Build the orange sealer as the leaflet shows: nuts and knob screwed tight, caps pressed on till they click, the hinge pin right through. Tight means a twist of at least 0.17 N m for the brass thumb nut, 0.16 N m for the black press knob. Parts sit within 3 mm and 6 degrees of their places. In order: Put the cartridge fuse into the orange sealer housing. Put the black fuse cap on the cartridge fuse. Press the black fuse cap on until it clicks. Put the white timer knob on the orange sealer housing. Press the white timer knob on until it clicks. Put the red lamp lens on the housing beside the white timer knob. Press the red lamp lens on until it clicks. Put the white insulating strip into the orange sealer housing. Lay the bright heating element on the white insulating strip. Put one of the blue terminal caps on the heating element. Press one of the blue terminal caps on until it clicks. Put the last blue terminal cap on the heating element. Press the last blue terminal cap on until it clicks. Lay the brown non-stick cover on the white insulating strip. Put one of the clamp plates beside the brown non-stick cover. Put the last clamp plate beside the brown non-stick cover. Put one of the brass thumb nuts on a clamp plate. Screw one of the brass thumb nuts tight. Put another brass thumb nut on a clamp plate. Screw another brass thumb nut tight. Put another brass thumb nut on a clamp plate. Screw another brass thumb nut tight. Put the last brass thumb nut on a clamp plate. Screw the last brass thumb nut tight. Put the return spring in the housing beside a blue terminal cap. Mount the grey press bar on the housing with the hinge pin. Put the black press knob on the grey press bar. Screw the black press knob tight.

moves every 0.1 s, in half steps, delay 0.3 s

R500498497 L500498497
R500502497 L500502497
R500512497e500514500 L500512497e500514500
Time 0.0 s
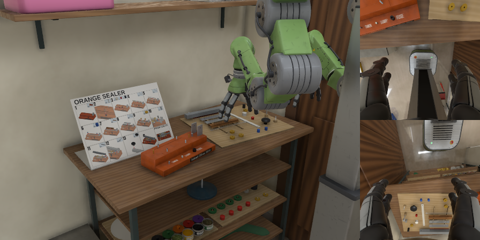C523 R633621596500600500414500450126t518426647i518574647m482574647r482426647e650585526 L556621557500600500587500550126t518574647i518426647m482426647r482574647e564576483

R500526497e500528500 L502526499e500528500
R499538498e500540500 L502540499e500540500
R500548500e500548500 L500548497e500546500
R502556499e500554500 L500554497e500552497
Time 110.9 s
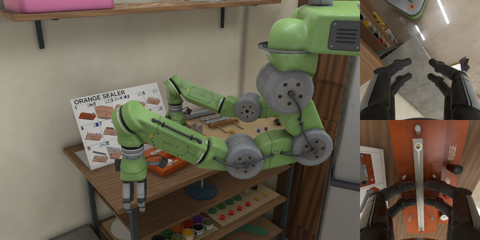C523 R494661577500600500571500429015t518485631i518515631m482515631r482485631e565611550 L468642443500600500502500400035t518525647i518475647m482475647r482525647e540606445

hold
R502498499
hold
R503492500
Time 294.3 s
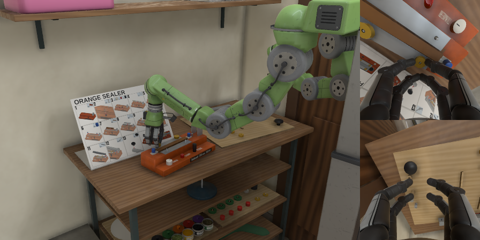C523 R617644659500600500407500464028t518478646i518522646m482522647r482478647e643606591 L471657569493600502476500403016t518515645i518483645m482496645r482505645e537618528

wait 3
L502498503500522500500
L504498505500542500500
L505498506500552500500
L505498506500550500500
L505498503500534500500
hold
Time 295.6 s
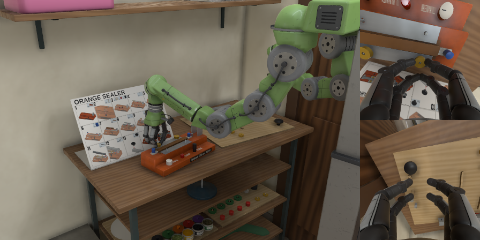C523 R617644659500600500407500464028t518478646i518522646m482522647r482478647e643606591 L471657570494600504442500419016t519515645i518483645m482496645r482505645e537617528

L508498504500552500500
L508498504500550500500
L507498502500532500500
L506498501500514500500
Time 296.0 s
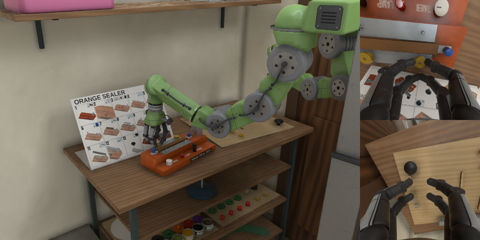C523 R617644659500600500407500464028t518478646i518522646m482522647r482478647e643606591 L472657571495600505430500428016t519516645i518483645m482496645r482505645e537617528

hold
hold
L502498499500498500500t499474487i501537479m500534475r500465475
L502498499500494500500t500491497i500514495m500513494r500486494
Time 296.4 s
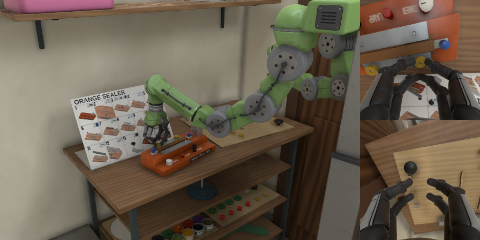C523 R617644659500600500407500464028t518478646i518522646m482522647r482478647e643606591 L473657571496600506416500446016t519516645i518483645m482496645r482505645e537617528

L502498499500494500500t500501500i500500501m500500501r500500501
L502498499500494500500t500501500i500499500m500499500r500501500
L502498499500494500500t500501499i500498499m500499499r500501499
L500498497500494500500t500501499i500498499m500499498r500501498
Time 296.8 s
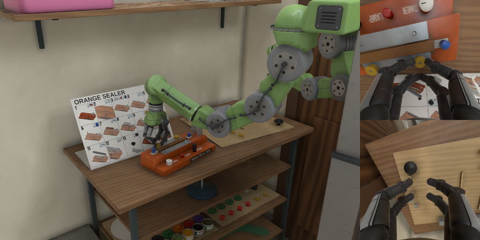C523 R617644659500600500407500464028t518478646i518522646m482522647r482478647e643606590 L473657571496600505417500445017t519516646i518483646m482495645r482505646e537617528

L500494497501490502500t500505500i500494500m500494500r500506500
L500488497500488500500t499507501i500494501m500487501r500513501
L500480497499490498500t499505501i500496501m500487501r500513501
L499472498498494497500t499501501i500499501
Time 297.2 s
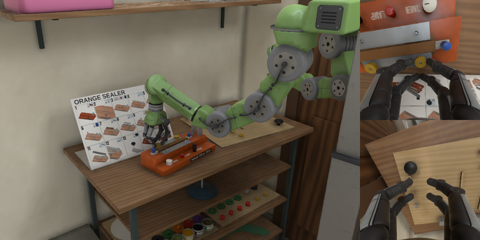C523 R617644659500600500407500464028t518478646i518522646m482522647r482478647e643606591 L473657571496600505419500441022t520519646i518481645m482493646r482507646e537617528

L502478499t500498500i500502500m500495500r500505500
L502492499499498498500t500497500
Li500502500
hold
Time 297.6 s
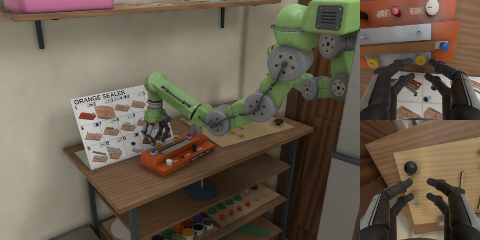C523 R617644659500600500407500464028t518478646i518522646m482522647r482478647e643606591 L472654571497600504423500436033t519525646i518476646m482481646r482520647e536615529

L504494499500502500500t500503500i500497500m500496500r500504500
L518480501496508498500
L539468507492516496500
L574466513493522495500
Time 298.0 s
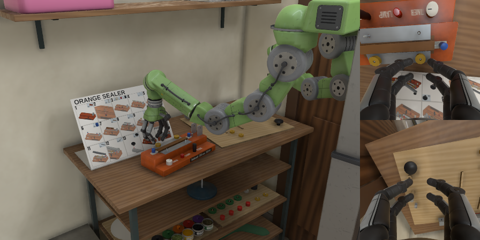C523 R617644659500600500407500464028t518478646i518522646m482522647r482478647e643606591 L472653571497600504424500435028t519522646i518478646m482478646r482522647e536614529

L606470521498530497500
L625474523499534498500
L631478526499538498500
L632484531499540498500
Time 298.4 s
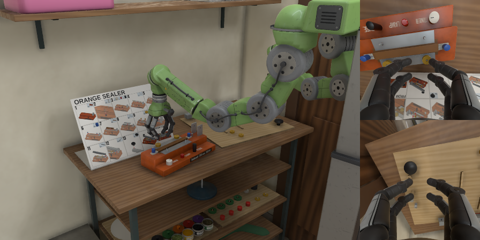C523 R616644659500600500407500464028t518478646i518522646m482522647r482478647e643606591 L480648573499600501418500443035t519525646i518475646m482475647r482525647e539612530

L629492538499542498500
L625500549498544497500
L622506554499546496500
L617514563500548497500
